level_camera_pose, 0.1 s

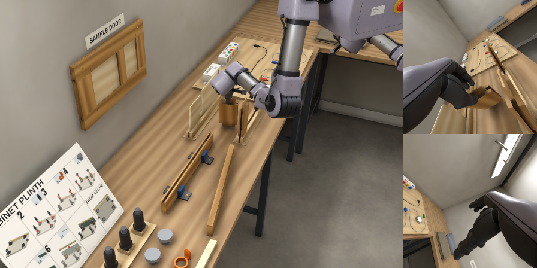R 586 786 1802, 26 57 78, -45 -64 62, 96, tips 15 -12 123, 26 105 124, 5 106 125, -16 106 122, -40 102 103. L 119 971 1555, 4 96 28, -14 28 -95, 24, tips 15 -27 125, 22 -66 126, 5 -66 125, -12 -66 122, -32 -68 109. Base. Camera 2010, 0 60 80, 100 -1 0
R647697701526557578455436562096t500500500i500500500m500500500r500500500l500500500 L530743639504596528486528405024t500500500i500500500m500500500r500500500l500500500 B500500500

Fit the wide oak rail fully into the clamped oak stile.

L530743639504596528486528405013t500494500i499506500m500505500r501506500l501505500
